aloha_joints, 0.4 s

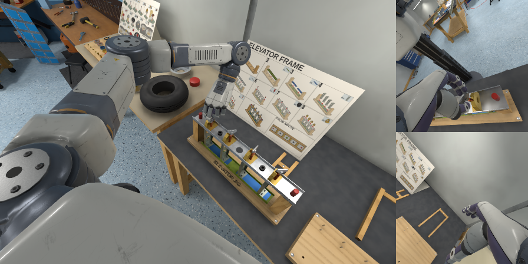R joints 116 89 -66 107 -86 102 -161, 392 -469 557, 0 0 -100, 100 0 0, 96, tips 15 -12 123, 21 106 124, 4 106 125, -13 107 122, -28 104 102. L joints 85 36 -95 71 112 -110 -139, 520 251 226, 0 0 -100, 100 5 0, 22, tips 15 -28 124, 24 -66 125, 6 -64 125, -10 -40 63, -21 -39 56. Torso joints 857. Base. Camera 112 43 701, 51 34 -79, 56 -83 0
[1.481, 0.629, -1.652, 1.245, 1.955, -1.921, -2.427, 0.23, 0.015, -0.028, 0.124, 0.024, -0.066, 0.125, 0.006, -0.064, 0.125, -0.010, -0.040, 0.063, -0.021, -0.039, 0.056, 2.022, 1.558, -1.154, 1.874, -1.506, 1.784, -2.818, 1.00, 0.015, -0.012, 0.123, 0.021, 0.106, 0.124, 0.004, 0.106, 0.125, -0.013, 0.107, 0.122, -0.028, 0.104, 0.102, 0.857, 0.000, 0.000, 0.000]

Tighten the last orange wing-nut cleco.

[1.489, 0.767, -1.615, 1.294, 2.139, -1.709, -1.950, 0.23, 0.015, -0.027, 0.124, 0.024, -0.066, 0.125, 0.006, -0.065, 0.125, -0.010, -0.040, 0.066, -0.021, -0.039, 0.059, 2.027, 1.550, -1.150, 1.869, -1.506, 1.793, -2.816, 1.00, 0.015, -0.012, 0.123, 0.021, 0.106, 0.124, 0.004, 0.106, 0.125, -0.013, 0.107, 0.122, -0.028, 0.104, 0.102, 0.854, 0.000, 0.000, 0.000]
